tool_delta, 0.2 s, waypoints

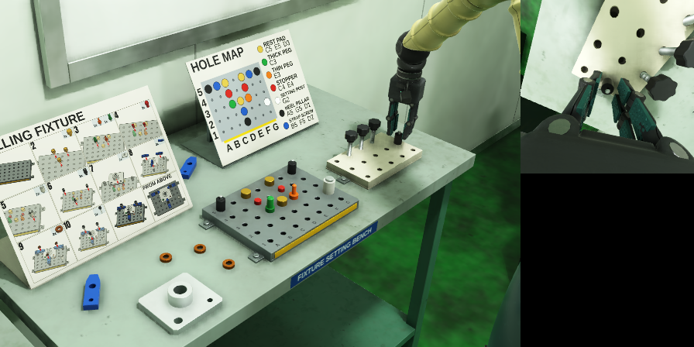R 403 842 1612, -1 100 0, -87 -1 50, 30. Camera 913, 2 53 85, 100 -3 0

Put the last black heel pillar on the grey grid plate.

R499500516
